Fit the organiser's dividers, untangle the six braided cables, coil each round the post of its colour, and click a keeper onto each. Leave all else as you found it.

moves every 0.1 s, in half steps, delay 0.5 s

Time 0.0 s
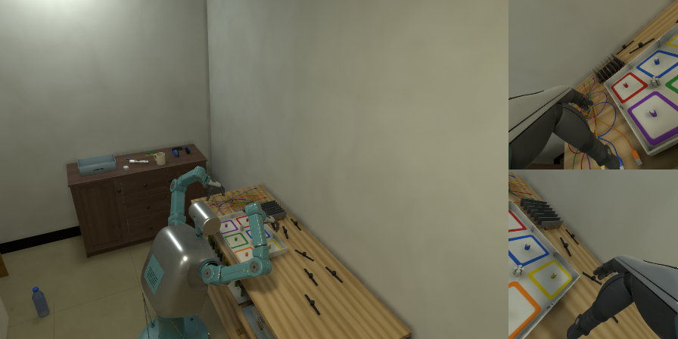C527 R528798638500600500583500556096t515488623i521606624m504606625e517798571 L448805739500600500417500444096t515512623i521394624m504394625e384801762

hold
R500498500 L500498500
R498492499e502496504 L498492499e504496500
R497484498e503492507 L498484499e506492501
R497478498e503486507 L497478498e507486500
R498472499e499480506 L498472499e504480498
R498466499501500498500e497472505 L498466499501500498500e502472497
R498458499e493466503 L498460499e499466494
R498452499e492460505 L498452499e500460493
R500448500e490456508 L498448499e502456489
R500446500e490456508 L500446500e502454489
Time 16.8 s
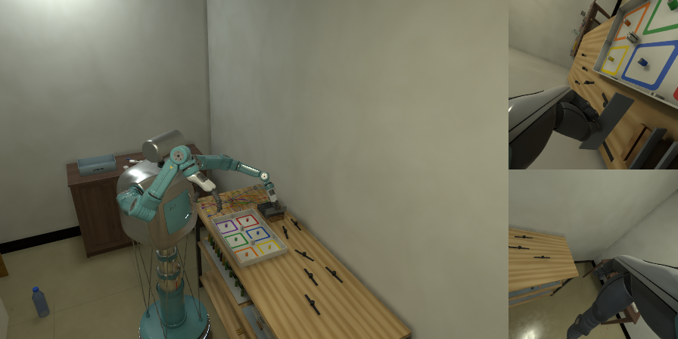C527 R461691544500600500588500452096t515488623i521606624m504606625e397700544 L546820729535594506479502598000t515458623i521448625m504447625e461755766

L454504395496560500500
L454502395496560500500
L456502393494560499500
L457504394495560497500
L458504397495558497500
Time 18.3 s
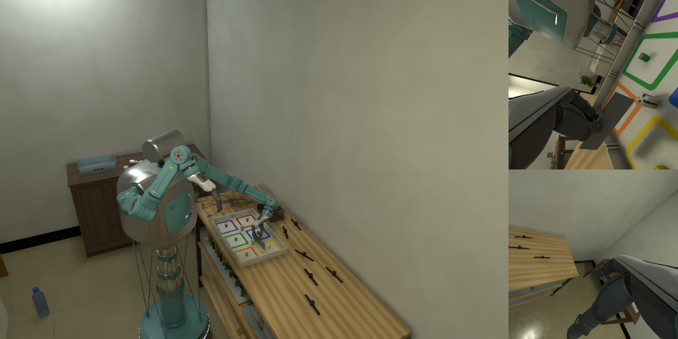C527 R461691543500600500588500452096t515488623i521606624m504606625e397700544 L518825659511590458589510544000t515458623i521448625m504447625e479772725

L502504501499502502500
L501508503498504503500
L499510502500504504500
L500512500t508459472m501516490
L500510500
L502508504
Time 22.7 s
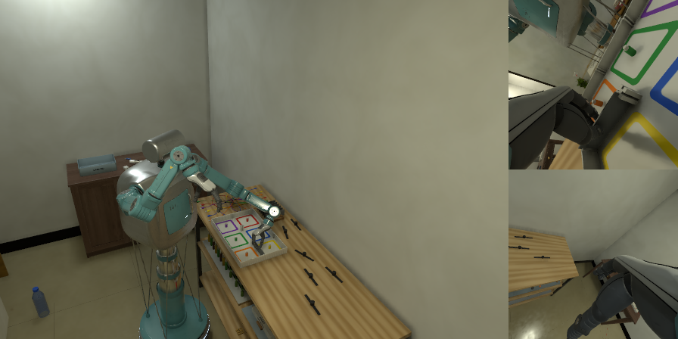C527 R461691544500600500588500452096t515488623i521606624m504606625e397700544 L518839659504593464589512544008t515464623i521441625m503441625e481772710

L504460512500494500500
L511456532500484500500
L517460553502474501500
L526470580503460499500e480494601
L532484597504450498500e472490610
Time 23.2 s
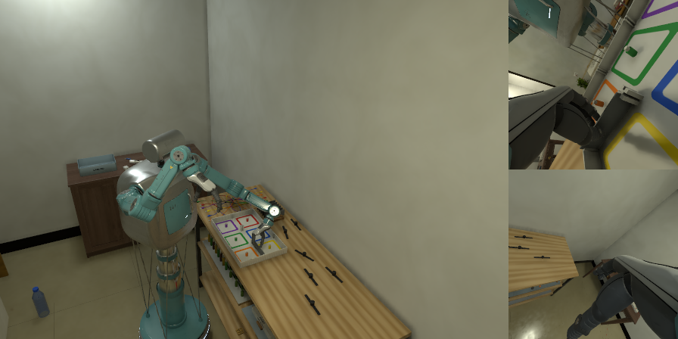C527 R461691544500600500588500452096t515488623i521606624m504606625e397700544 L519838659504593464589512544012t515466624i521440625m504440625e481772711

L535492611504442498500
L539494613504440498500
L540496614504440498500
L540498614506440499500
L540498614506440499500
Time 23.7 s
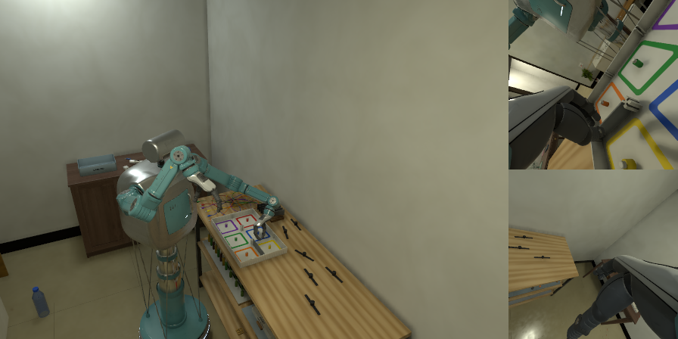C527 R461691543500600500588500452096t515488623i521606624m504606625e397700544 L522828670511594467580511560012t515466624i521440625m504440625e478771728

L542496615504440498500
L542496615504440498500e473462552
L540496614506440499500
L540498611507442497500
L538502606505444496500
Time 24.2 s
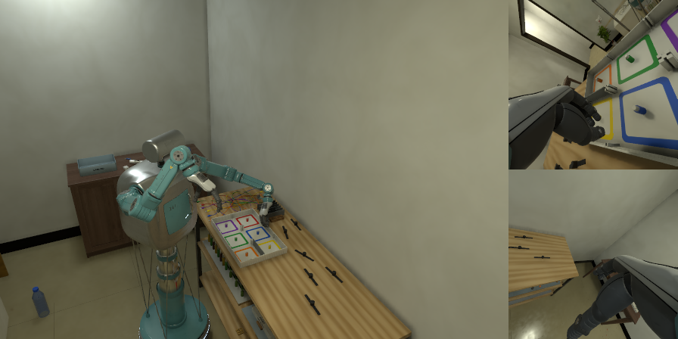C527 R461691544500600500588500452096t515488623i521606624m504606625e397700544 L532827700527595482538507592012t515466624i521440625m504440625e468766753

L535510592504452498500
L528516573504462498500
L518522547503474499500
L510524525503486499500
L504518509
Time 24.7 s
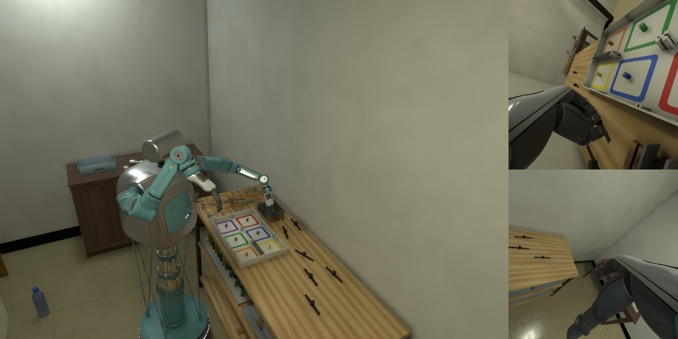C527 R461691544500600500588500452096t515488623i521606624m504606625e397700544 L543826730532595502485502599012t515466624i521440625m504440625e461758765

L501512503
hold
hold
hold
L500512500
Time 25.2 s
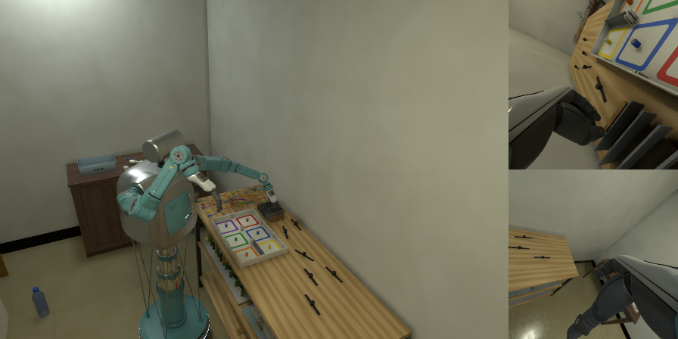C527 R461691544500600500588500452096t515488623i521606624m504606625e397700544 L549831748531594515456500590012t515466624i521440625m504440625e460759765

L500524500
L499528497
L499524497
L498520499500502500500
L499516502
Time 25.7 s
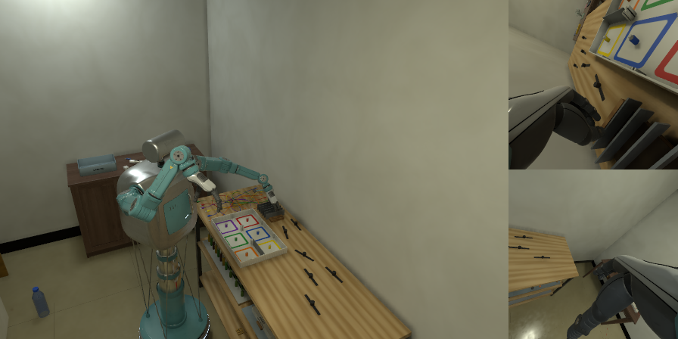C527 R461691544500600500588500452096t515488623i521606624m504606625e397700544 L549832748531594515456500590012t515466624i521440625m504440625e460760764

L500510500
hold
hold
Lt500497500i500501501m500503500
Lt500495500i500503501m500505500
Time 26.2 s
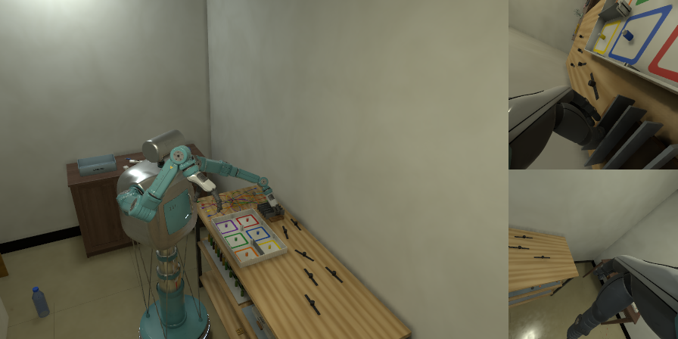C527 R461691544500600500588500452096t515488623i521606624m504606625e397700544 L548838748531594515457500590012t515466624i521440625m504440625e461764761

Li500504500m500505500
Lt500496500i500507500m500506500
Lt500496500i500506500m500506500
Lt500501500i500506500m500501500
Lt502483493i499511495m501506496
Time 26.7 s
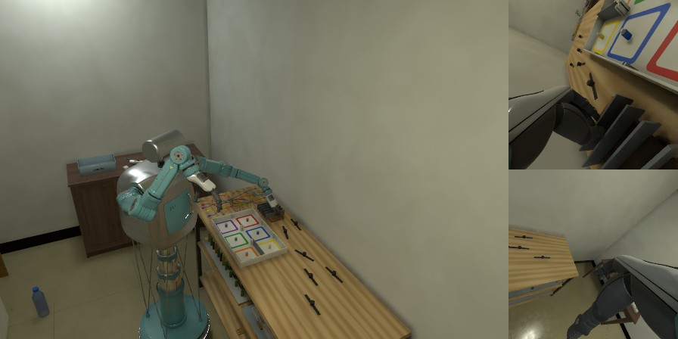C527 R461691544500600500588500452096t515488623i521606624m504606625e397700544 L548839748531594515457500590009t515465624i521440626m504441626e461765761

Lt504466482i498521488m501511493
Lt507455470i498527481m501515490
Lt507457472i498527482
Li497528483m501516491
hold
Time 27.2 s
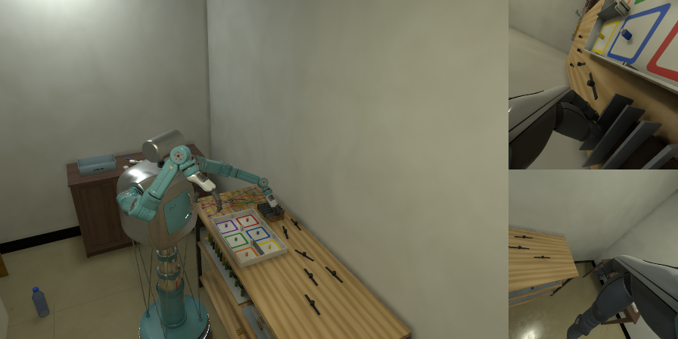C527 R461691544500600500588500452096t515488623i521606624m504606625e397700544 L548839747531594515457500590000t515463625i521447626m504447626e461765761

hold
L500484500
L500464500
L502442501e497452531
L498434496
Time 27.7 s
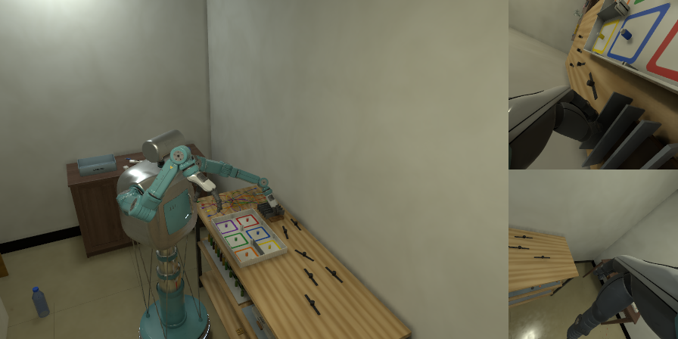C527 R461691544500600500588500452096t515488623i521606624m504606625e397700544 L548839748531594515457500590000t516458623i521448625m505447625e461765761

L493436481
L485448460498500499500
L476464431498498496500
L467480409497498493500
L461494396
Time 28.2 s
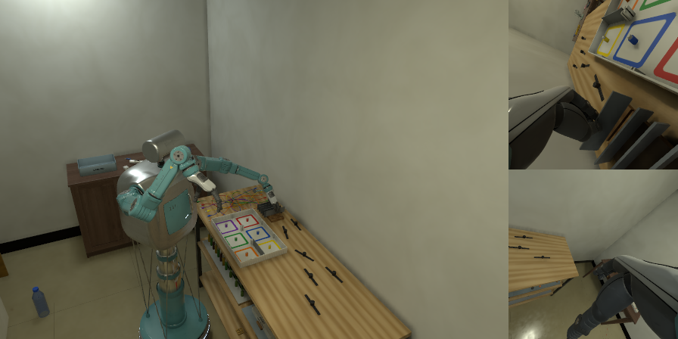C527 R461691544500600500588500452096t515488623i521606624m504606625e397700544 L549830748531594515457500590000t516458623i521447625m505447625e460760764

L460500393496500495500t506459473m501517490
L459502390496500495500
L459504390496500495500
L459504388496500495500
L460502386495498492500
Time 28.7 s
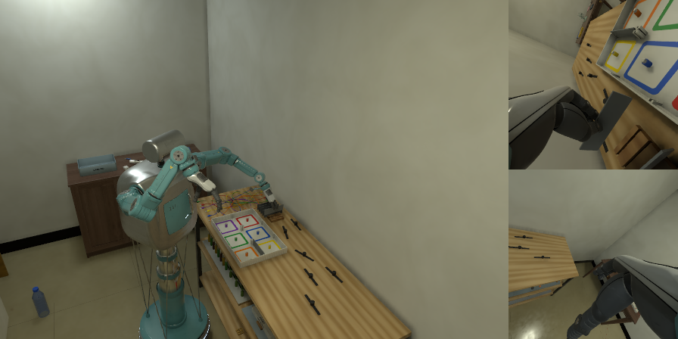C527 R461691544500600500588500452096t515488623i521606624m504606625e397700545 L543820732534593515456502590000t516458623i521447625m505447625e459745771

L463506393495498492500
L468512410497498493500
L476516431
L484520457499500497500
L492518479
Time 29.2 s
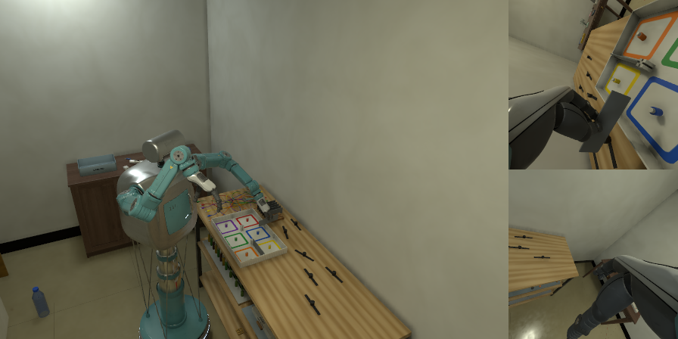C527 R461691544500600500588500452096t515488623i521606624m504606625e397700545 L533821703538592512456506590000t516458623i521447625m503448625e459751769

L497514493
L500508500
L500504500
hold
hold
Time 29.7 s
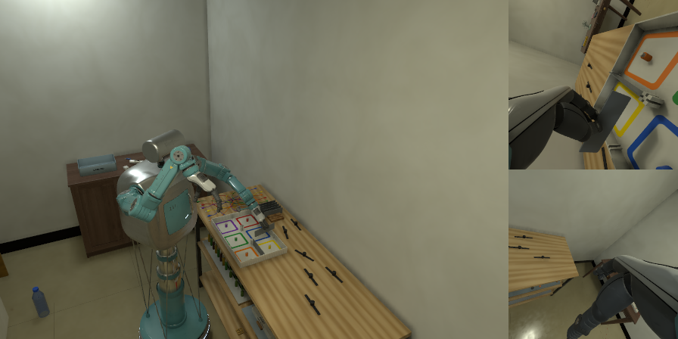C527 R461691543500600500588500452096t515488623i521606624m504606625e397700545 L527824684542590511456510589000t516458623i521447625m503448625e457770760

hold
L499504502500504500500
L498508503499512497500
L498510503499516497500
L500510504499514497500
L499510502
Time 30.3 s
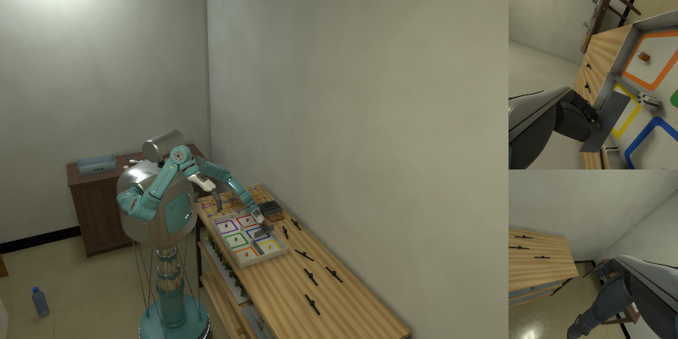C527 R461691544500600500588500452096t515488623i521606624m504606625e397700544 L527826684542590511456510589000t516458623i521447625m503448625e456772759

L498510503
L497508505
L497508505
L496510502499500502500
L498510499498500503500
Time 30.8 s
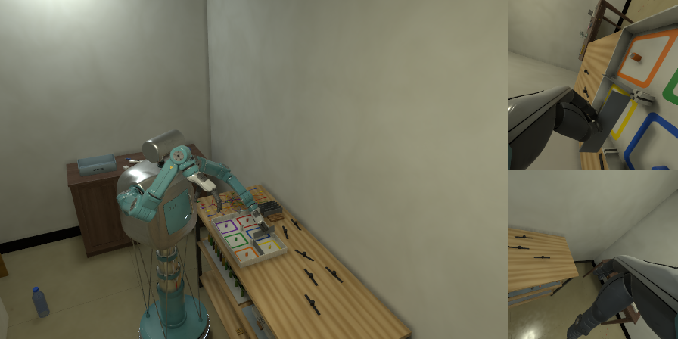C527 R461691544500600500588500452096t515488623i521606624m504606625e397700544 L527828684544589506465511593000t516458623i521447625m503448625e457769760

L501508498499500506500
L502506497499500506500
L502504497
L502504497498500503500
L504506498
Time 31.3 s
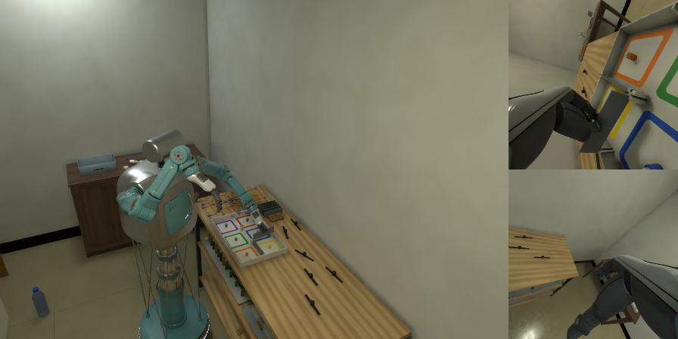C527 R461691544500600500588500452096t515488623i521606624m504606625e397700544 L526831685544590506465511593000t516458623i521447625m503448625e456769761

L504508500498500503500
L505510503497500505500t506459474i497529482m503517490
L502506504497500505500
hold
hold
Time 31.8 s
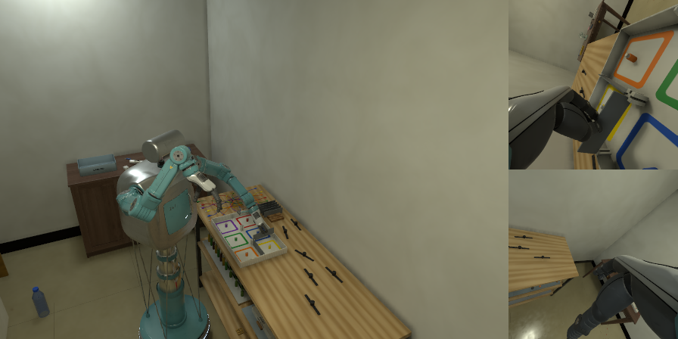C527 R461691544500600500588500452096t515488623i521606624m504606625e397700545 L526832684540591504464511593000t516458623i521447625m503448625e458769760

hold
L502512501
L500524500
L500528500
L500524500
L500518500
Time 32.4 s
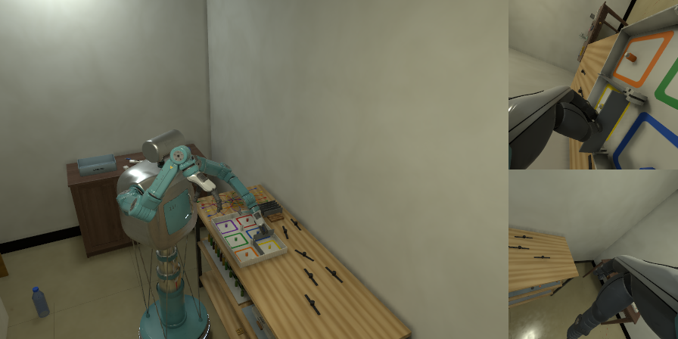C527 R461691544500600500588500452096t515488623i521606624m504606625e397700544 L527833685538593503464512593000t516458623i521447625m503448625e459768760

L500512500
hold
hold
hold
Lt503468482i498523487m502514492
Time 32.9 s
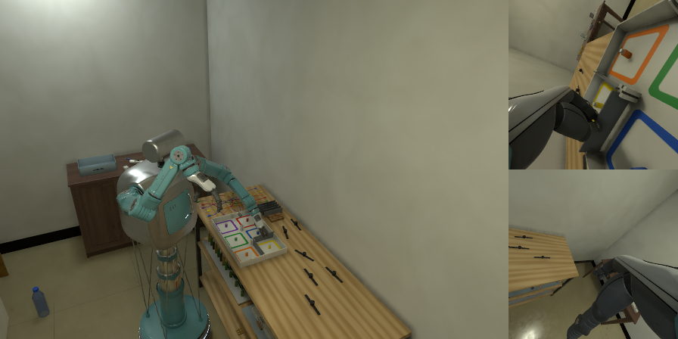C527 R461691544500600500588500452096t515488623i521606624m504606625e397700544 L527839685537593503464512593000t516458623i521447625m503448625e459771758

Lt501488496i499508497m501505498
Lt500501500i500499500m500499500
Lt500501500i500499500m500499500
Lt500501500i500498500m500498500
Lt500501500i500498500m500498500
Lt500504500i500495500m500494500
Lt500506500
Lm501496500
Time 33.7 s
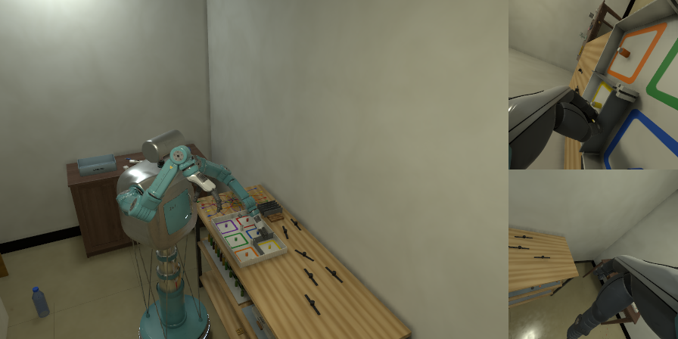C527 R461691544500600500588500452096t515488623i521606624m504606625e397700544 L527840685538593503464512593000t515460624i521446625m503446625e458771758

Lt500502501
L500498500
L500494500
L500488500
L502474504
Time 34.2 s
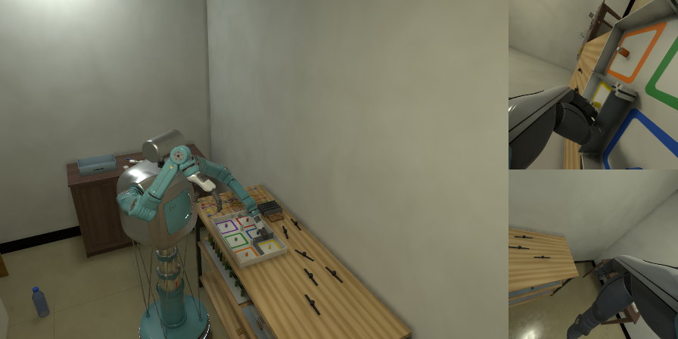C527 R461691544500600500588500452096t515488623i521606624m504606625e397700544 L527840685537593503464512593010t515465624i521441625m503440625e458771758

L504462512
L509456531502500501500
L516458554503498502500
L524468583503498502500
L530482603505496503500
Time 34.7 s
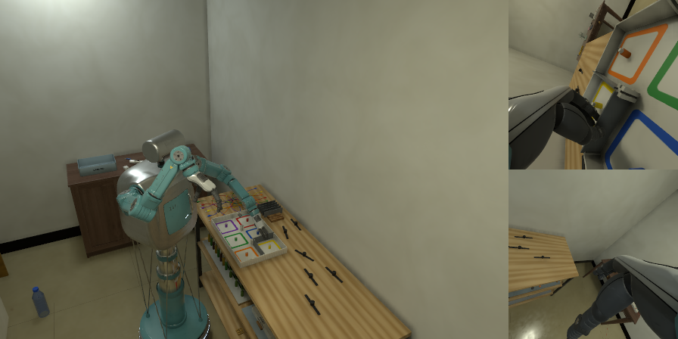C527 R461691544500600500588500452096t515488623i521606624m504606625e397700545 L527837685538593503464512593012t515466625i521440625m504439625e459770759

L536490616505496503500
L537492619505496503500
L539492623505494503500e490468517
L538494625505496503500
L536498625505496503500
